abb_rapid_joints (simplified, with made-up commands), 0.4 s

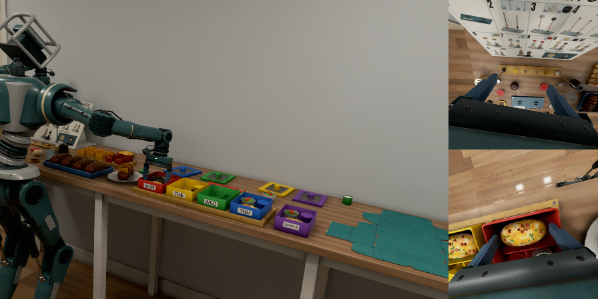R joints 101 111 -114 94 -98 89 -14, 195 -619 43, -20 1 -98, 1 100 0, 102. L joints 104 59 -83 75 -88 109 7, 498 421 279, 1 0 -100, -18 -98 0, 102. Torso joints 453. Base. Camera -1137 -1496 585, 90 38 -23, 41 -91 10
T_ROB_R: MoveAbsJ [101.2,110.8,-113.6,94.4,-97.7,88.7,-14.3], v10, fine, tool0;
T_ROB_R: g_MoveTo 101.9;
T_ROB_L: MoveAbsJ [104.0,58.9,-83.4,74.9,-87.7,109.5,6.6], v10, fine, tool0;
T_ROB_L: g_MoveTo 102.0;
Set_torso [452.7];
Set_base [0.0,0.0,0.0];

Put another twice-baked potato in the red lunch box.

T_ROB_R: MoveAbsJ [100.8,111.4,-110.8,95.4,-97.7,91.1,-14.2], v30, fine, tool0;
T_ROB_R: g_MoveTo 102.2;
